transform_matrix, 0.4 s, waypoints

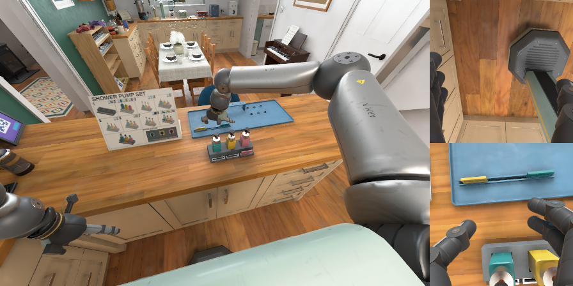R 705 -139 1106, 51 -1 -86, 0 -100 1, 60, tips 0 -39 145, 23 38 146, 0 39 147, -23 98 133. L 299 362 1038, 0 0 -100, 0 -100 0, 126, tips 0 76 145, 23 -74 147, 0 -74 147, -23 -74 147. Base. Camera 132 -15 1589, 65 -15 -75, -22 -98 0
right matrix: 0.857 0.004 0.515 0.705 0.010 -1.000 -0.008 -0.139 0.515 0.012 -0.857 1.106; gripper: 0.060; thumb: 0.000 -0.039 0.145; index: 0.023 0.038 0.146; middle: 0.000 0.039 0.147; ring: -0.023 0.098 0.133
left matrix: 1.000 0.000 0.002 0.299 0.000 -1.000 0.002 0.362 0.002 -0.002 -1.000 1.038; gripper: 0.126; thumb: 0.000 0.076 0.145; index: 0.023 -0.074 0.147; middle: 0.000 -0.074 0.147; ring: -0.023 -0.074 0.147
base: 0.000 0.000 0.000

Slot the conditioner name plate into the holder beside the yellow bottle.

right matrix: 0.852 0.006 0.523 0.810 0.011 -1.000 -0.006 -0.077 0.523 0.011 -0.852 1.018; ring: -0.023 0.102 0.129
left matrix: 1.000 0.000 0.001 0.299 0.000 -1.000 0.002 0.362 0.001 -0.002 -1.000 1.038
